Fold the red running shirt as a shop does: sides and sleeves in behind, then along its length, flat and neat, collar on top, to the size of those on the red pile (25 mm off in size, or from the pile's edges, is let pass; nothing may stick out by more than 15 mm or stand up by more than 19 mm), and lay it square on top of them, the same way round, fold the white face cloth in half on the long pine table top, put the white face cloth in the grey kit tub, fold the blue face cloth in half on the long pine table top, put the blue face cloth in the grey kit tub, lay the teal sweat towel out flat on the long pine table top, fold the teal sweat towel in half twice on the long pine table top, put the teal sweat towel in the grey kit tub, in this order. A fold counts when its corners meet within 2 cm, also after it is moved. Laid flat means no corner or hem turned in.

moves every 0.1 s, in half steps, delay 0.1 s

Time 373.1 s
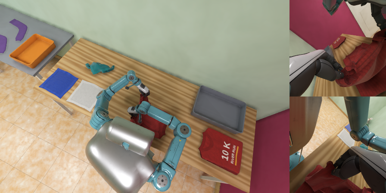C564 R502774341516598493411518542002t515535625i521552626m503552625e578722300 L523774386516598492411518543000t515463625i522449626m504448625e442765374

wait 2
B499505500
B496516500
B492528500
B488540500
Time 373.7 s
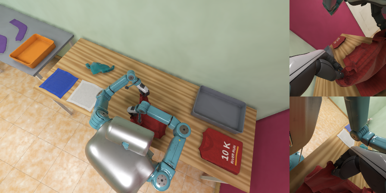C564 R500774342516599493411517543002t515535625i521552626m503552625e575723301 L522774387515599492411517543000t515463625i522449626m504448625e439765375

B486549500
B485556500
B484559500
B483560500
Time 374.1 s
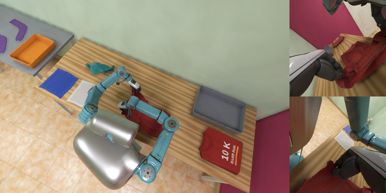C564 R481774352516598493411517543002t515535625i521552626m503552625e557723310 L502774396516598492411517543000t515463625i522449626m504448625e420765384

B484558500
B485553500
B487545500
B490535500
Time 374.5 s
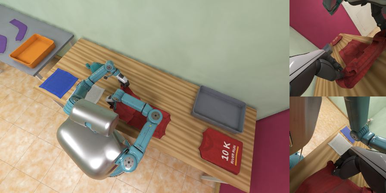C564 R456774363516598492411518542002t515535625i521552626m503552625e533722322 L478774408516598492411518543000t515463625i522449626m504448625e396765396

B494523500
B497511500
hold
hold
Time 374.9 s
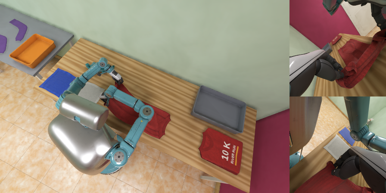C564 R446774369516598492411518542002t515535625i521552626m503552625e522722327 L467774413516598492411518543000t515463625i522449626m504448626e386765401

hold
hold
hold
hold
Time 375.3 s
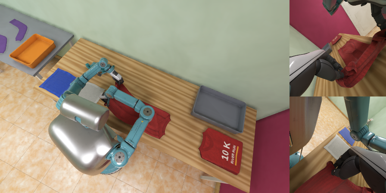C564 R447774368516598493411518542002t515535625i521552626m503552625e523722327 L468774413516598492411518543000t515463625i522449626m504448626e386765401

hold
hold
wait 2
R500504500 L500506500
R498512501 L498512501
